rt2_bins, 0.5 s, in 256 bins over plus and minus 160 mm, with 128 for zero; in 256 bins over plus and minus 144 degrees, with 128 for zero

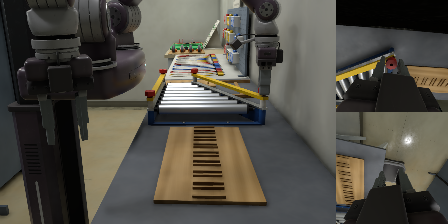R 102 -445 147, 0 0 -100, -92 -40 0, 40. L 506 37 110, 0 0 -100, -11 -99 0, 37. Base. Camera 315 -929 325, -9 95 -28, 100 9 -3

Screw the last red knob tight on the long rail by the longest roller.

0 128 128 128 128 128 128 146 128 128 128 128 128 181 155 128 128 128
